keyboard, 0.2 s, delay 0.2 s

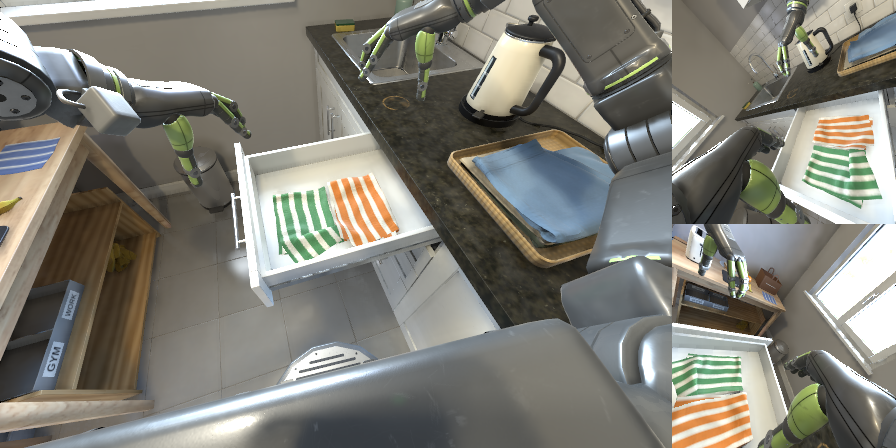R 106 217 475, -13 99 7, -91 -15 39, 96, tips 15 -12 123, 21 104 125, 4 106 126, -12 107 122, -27 102 104. L -185 250 313, 9 98 16, -50 18 -85, 96, tips 15 13 123, 21 -101 126, 4 -106 126, -13 -107 122, -28 -104 102. Base. Head -12 55. Camera 1342, 0 82 57, 100 0 0

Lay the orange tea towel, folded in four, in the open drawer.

-
